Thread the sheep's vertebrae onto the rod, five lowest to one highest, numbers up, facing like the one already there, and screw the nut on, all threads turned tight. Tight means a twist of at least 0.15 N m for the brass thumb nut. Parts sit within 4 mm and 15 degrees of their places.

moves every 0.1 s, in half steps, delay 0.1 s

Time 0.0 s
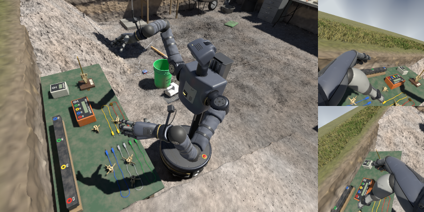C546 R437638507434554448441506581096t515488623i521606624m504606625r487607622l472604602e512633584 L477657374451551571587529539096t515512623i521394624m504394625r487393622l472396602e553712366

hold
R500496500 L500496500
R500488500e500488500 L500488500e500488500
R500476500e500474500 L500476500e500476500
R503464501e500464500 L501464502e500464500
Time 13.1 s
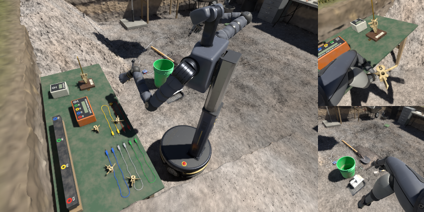C546 R579671647460589522548500588096t515488623i521606624m504606625r487607622l472604602e663616591 L434735546497590543600500507000t515459623i516444624m507455563r490458556l478459551e494714456

R497498499 B515500501
B528500501
B539500500
B549500500
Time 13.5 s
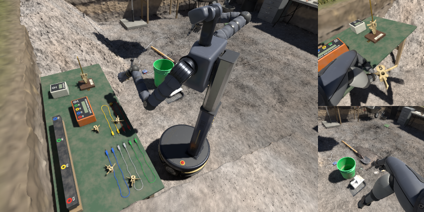C546 R574670651460589523548499588096t515488623i521606624m504606625r487607622l472604602e654617597 L428734550497590544600500507000t515459623i516444624m507455563r490458556l478459551e485714462

B556500500
B561500500
B564500500
B566500500
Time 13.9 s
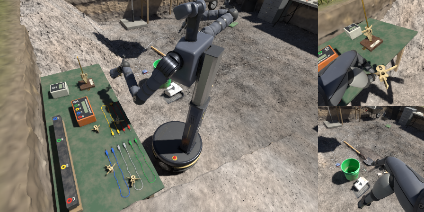C546 R552670665460589522548500588096t515488623i521606624m504606625r487607622l472604602e633617611 L407735564497590543600500507000t515459623i516444624m507455563r490458556l478459551e464714476

B565500500
B561500500
Lt502490496i502511496r500499499l500499500 B554500500
B546500500
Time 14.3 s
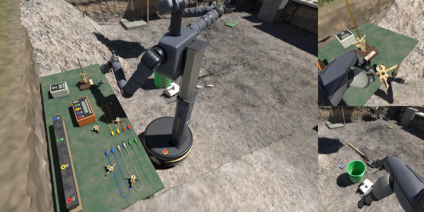C546 R532671679461589522548500588096t515488623i521606624m504606625r487607622l472604602e616617623 L386735578497590543600500507000t515459623i516444624m507455563r490458556l478459551e447714488

B537500500
B526500500
B514500500
hold
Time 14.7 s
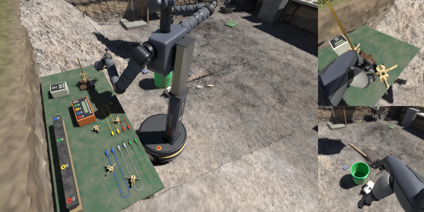C546 R517671689461589522548500588096t515488623i521606624m504606625r487607622l472604602e601617633 L372735588497590543600500507000t516460623i517444624m507455563r490457556l478458551e432714497

hold
hold
hold
hold
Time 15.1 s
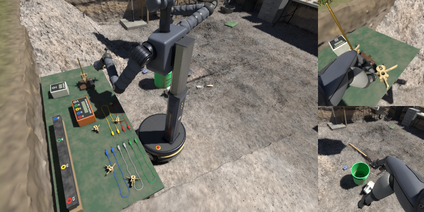C546 R518670688460589522548500588096t515488623i521606624m504606625r487607622l472604602e601617633 L372734587497590544600500507000t516460623i517444624m507455563r490457556l478458551e432714497

L493482499500496500500
L489458492500492500500
L485436487503488501500
L476422483503486501500
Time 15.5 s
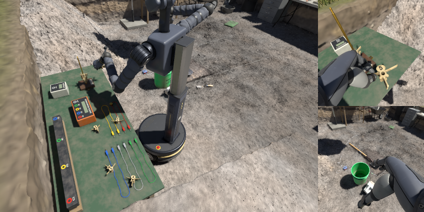C546 R517670689460589522548500588096t515488623i521606624m504606625r487607622l472604602e601617633 L370729586495590543599500511000t516460623i517444624m507455563r490457556l478458551e430712499

L465408479503482501500
L455400473503480501500e459466521
L449400470501480502500e454460521
L442402464501478502500e454456521
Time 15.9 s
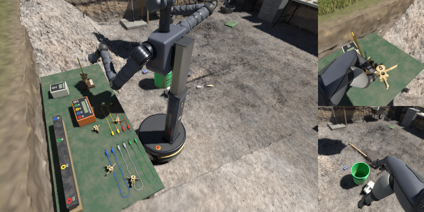C546 R517670689460589522548500588096t515488623i521606624m504606625r487607622l472604602e601617633 L364712582490589545598500522000t516460623i517444624m507455563r490457556l478458551e425708502

L436410461503478501500e455454518
L430416459503478501500
L423426453501480502500
L420436451502480504500
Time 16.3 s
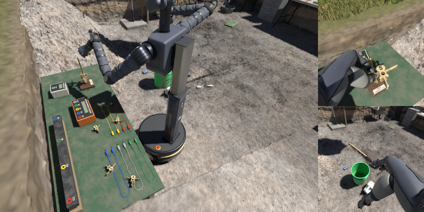C546 R518670689460589522548500588096t515488623i521606624m504606625r487607622l472604602e601617633 L350692574482588544593501538000t516460623i517444624m507455563r490457556l478458551e415698506

L420456451502480504500
L427474456501482502500
L442488464501486502500
L457496472501490502500
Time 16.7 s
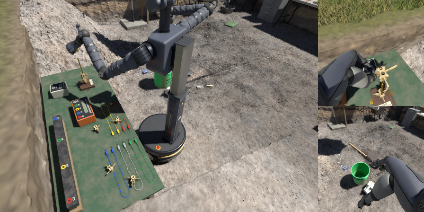C546 R517670689460589522548500588096t515488623i521606624m504606625r487607622l472604602e601617633 L331681563474587541586501551000t516460623i517444624m507455563r490457556l478458551e408688507

L477500485
hold
hold
hold
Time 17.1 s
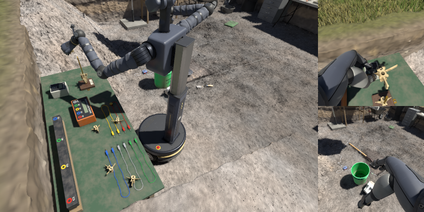C546 R517670689460589522548500588096t515488623i521606624m504606625r487607622l472604602e601617633 L327681560472587541584502554000t516460623i517444624m507455563r490457556l478458551e407687506

hold
L497492504503504501500
L494484505503506501500
L495486503
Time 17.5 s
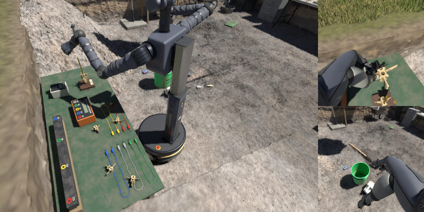C546 R517670689460589522548500588096t515488623i521606624m504606625r487607622l472604602e601617633 L326680561473587542585502552000t516460623i517444624m507455563r490457556l478458551e407687507

L498494501500502500500
hold
hold
L492492502
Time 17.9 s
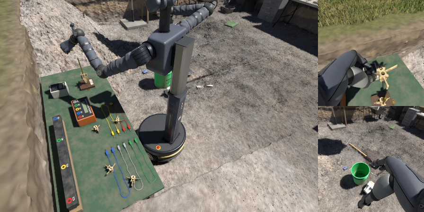C546 R517670689460589522548500588096t515488623i521606624m504606625r487607622l472604602e601617633 L326679561473587542586502551000t516460623i517444624m507455563r490457556l478458551e406686507

L486486503t501490497
L490488503
Le496494496
hold
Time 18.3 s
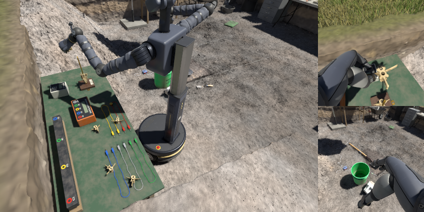C546 R517670689460589522548500588096t515488623i521606624m504606625r487607622l472604602e601617633 L324677562473587542586501551000t516460624i517445624m507455563r490457556l478458551e405684507

hold
L489492501504500498500
L481486503504502496500
L486488503
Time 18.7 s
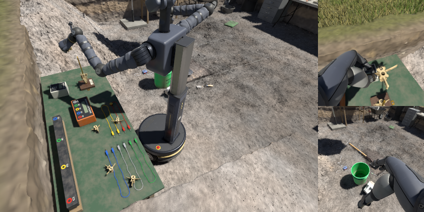C546 R517670689460589522548500588096t515488623i521606624m504606625r487607622l472604602e601617633 L322676562474586544586500551000t516460624i517444624m507455563r490457556l478458551e404681508

hold
hold
hold
L497492499
L496484500502500499500
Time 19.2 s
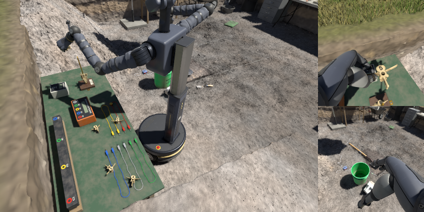C546 R518670689460589522548500588096t515488623i521606624m504606625r487607622l472604602e601617633 L321675562475586544586499550000t516460624i517444624m507455563r490457556l478458551e403680508

hold
hold
L500500500
hold
hold
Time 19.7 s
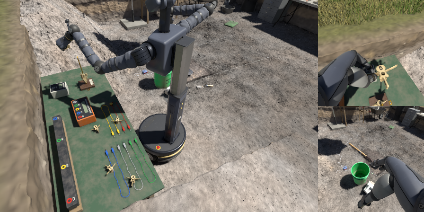C546 R517670689460589522548500588096t515488623i521606624m504606625r487607622l472604602e601617633 L321673562476586545586498550000t516460624i517444624m507455563r490457556l478458551e403679509

L508504503
L516510505
L524518508500502500500
L530522512
L535524512500504500500
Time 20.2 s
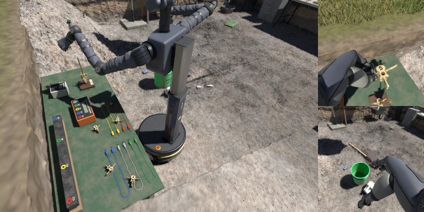C546 R517670689460589522548500588096t515488623i521606624m504606625r487607622l472604602e601617633 L325676563476586545587498550000t516460624i517444624m507455563r490457556l478458551e405683509

L533522513
L527518509
L520514508499502498500
L511508504
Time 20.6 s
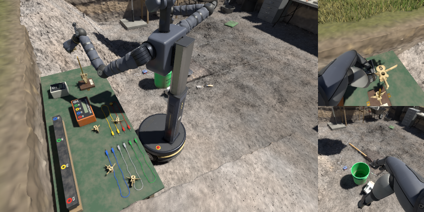C546 R517670689460589522548500588096t515488623i521606624m504606625r487607622l472604602e601617633 L331680566476586545587498548000t516460624i517444624m507455563r490457556l478458551e408688508

hold
hold
hold
L511502495
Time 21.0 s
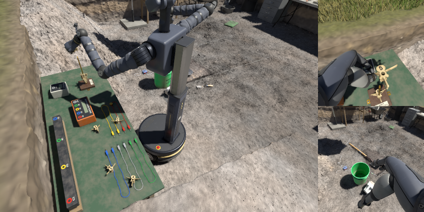C546 R517670689460589522548500588096t515488623i521606624m504606625r487607622l472604602e601617633 L332681566477586545588498548000t516460624i517444624m507455563r490457556l478458551e408688508

L521508492
L521516492
L515524495
L507528496
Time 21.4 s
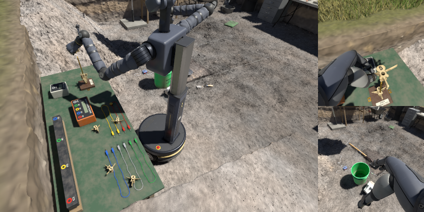C546 R518670689460589522548500588096t515488623i521606624m504606625r487607622l472604602e601617633 L336684565477586545588498548000t516460624i517444624m507455563r490457556l478458551e410692506

L502528499
L498522501
L500520500502500499500
L500518500
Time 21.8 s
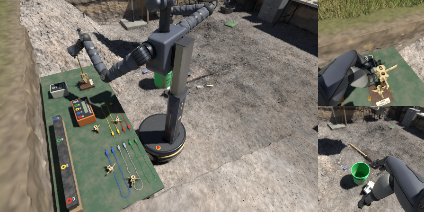C546 R517670689460589522548500588096t515488623i521606624m504606625r487607622l472604602e601617633 L336689565477586545588498548000t516460624i517444624m507455563r490457556l478458551e412694505

L500518500e504506489
L500520500
L501520497
L499512498
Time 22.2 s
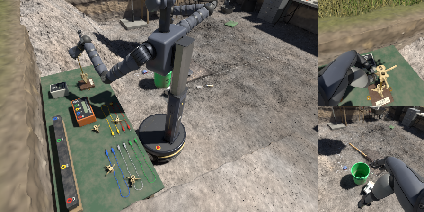C546 R517670689460589522548500588096t515488623i521606624m504606625r487607622l472604602e601617633 L336694565478586546588497548000t516460624i517444624m507455563r490457556l478458551e413696503

hold
L500500500
hold
L502502499
L502518499
L500540500
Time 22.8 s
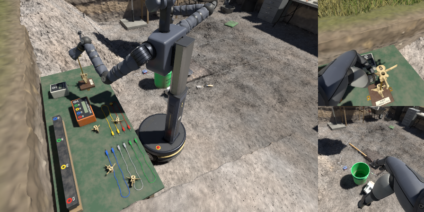C546 R517670689460589522548500588096t515488623i521606624m504606625r487607622l472604602e601617633 L336694565478586546588497548000t516460624i517444624m507455563r490457556l478458551e413697503

L500560500
L500572500
L500578500
L500578500
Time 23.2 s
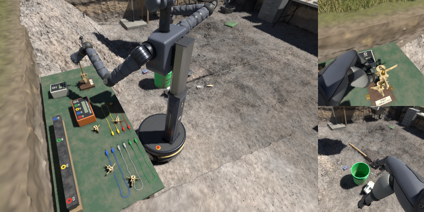C546 R517670689460589522548500588096t515488623i521606624m504606625r487607622l472604602e601617633 L336708565478586546588497548000t516460624i517445624m507455563r490457556l478458551e419703500

L502578499e521522485
L502578499e520518486
L499576498e520518490
L500574500e518516496
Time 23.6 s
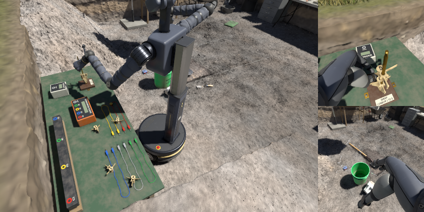C546 R517670689460589522548500588096t515488623i521606624m504606625r487607622l472604602e601617633 L336723565478586546588497548000t516460624i517445624m507455563r490457556l478458551e422706498

L500552500
L500526500t501492497i501508497
Lt500497499i500503499
Lt500501500i500499500
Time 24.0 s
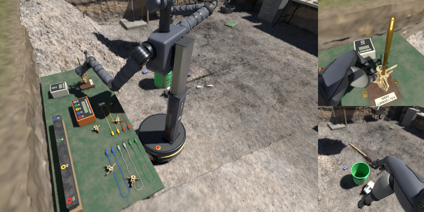C546 R517670689460589522548500588096t515488623i521606624m504606625r487607622l472604602e601617633 L336735565478586546588497548000t516460624i516444624m507455563r490457556l478458551e425709498

Lt500502500i500498500
Lt500503500i500497500
L500500500t500503500i500497500
Lt500505500m500500502r500501501l500501501
